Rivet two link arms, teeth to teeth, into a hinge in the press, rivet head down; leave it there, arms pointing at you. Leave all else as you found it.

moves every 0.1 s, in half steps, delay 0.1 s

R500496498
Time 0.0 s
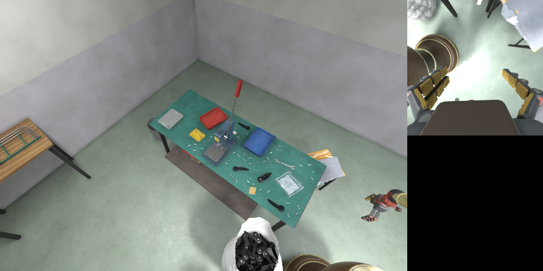C557 R756857334500600500546500589132e731711268

hold
B498498501
B497496502
B495494503
R502498498 B493492504
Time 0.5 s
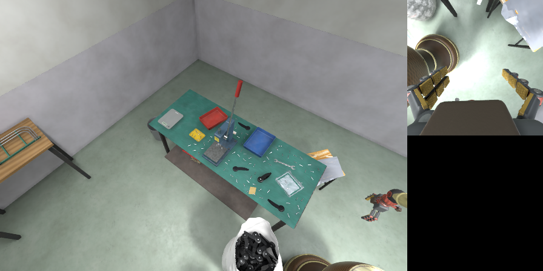C557 R757857334500600500546500589132e732711268

B492490505
B490488506
B489487508
B487485509
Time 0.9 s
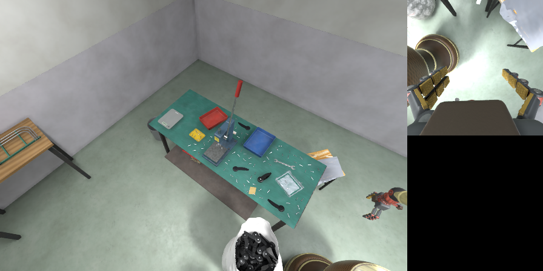C557 R760857337500600500545500589132e736711270

B485483509
B484481510
B483479511
B481477512
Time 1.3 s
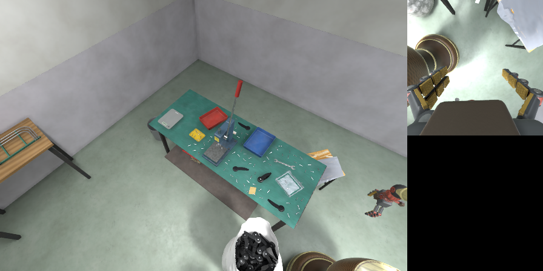C557 R765857342500600500542500591132e743711274

B480475513
B479474514
B477473514
B476471515
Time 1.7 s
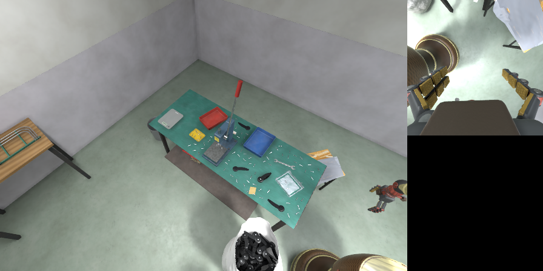C557 R772857349500600500539500592132e753711281

B475469516
B474468517
B473467517
B472466518
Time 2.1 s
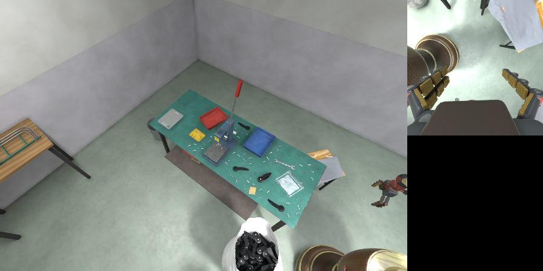C557 R781857358500600500535500594132e765711289

B471465519
B470464519
B469462519
B468461520
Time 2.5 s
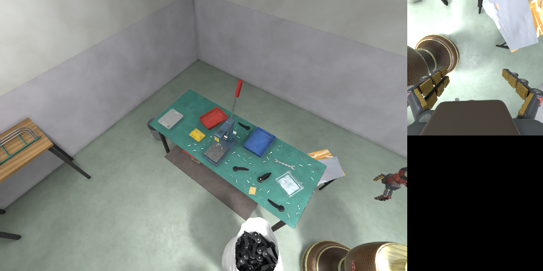C557 R791857369500600500529500596132e778711299

B468461521
B468460521
B467459521
B466459522
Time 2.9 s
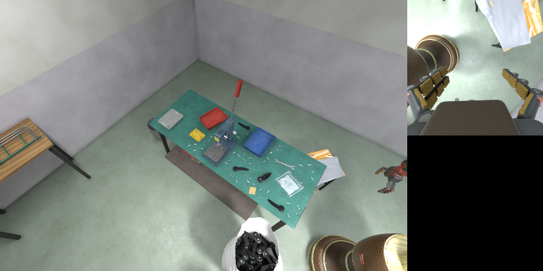C557 R801857382500600500523500597132e792711312

B466459522
B466458522
B466458522
B466458522
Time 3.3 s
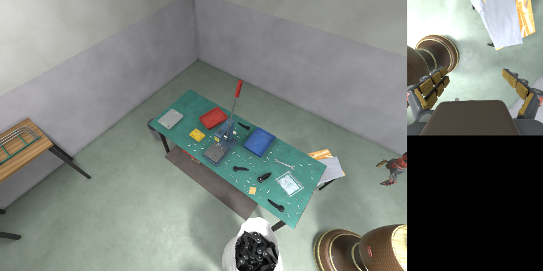C557 R810857396500600500517500599132e806711326

B465458522
B465458522
B466458522
B466458522
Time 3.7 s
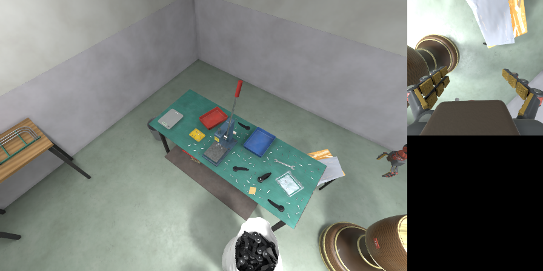C557 R819857412500600500511500599132e820711341

B466458522
B466459522
B467459521
B468460521
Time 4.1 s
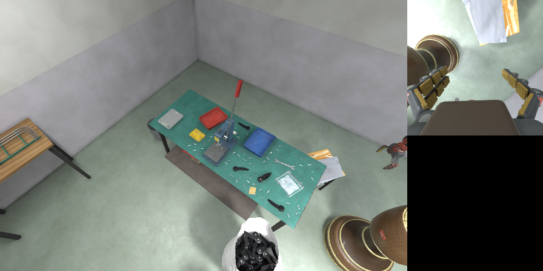C557 R827857427500600500504500600132e832711357

B468461521
B468461520
B469462520
B470463519
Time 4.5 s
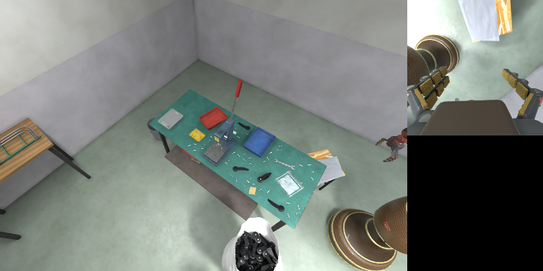C557 R833857442500600500498500600132e843711372

B471465519
B472466518
B473467518
B474468517
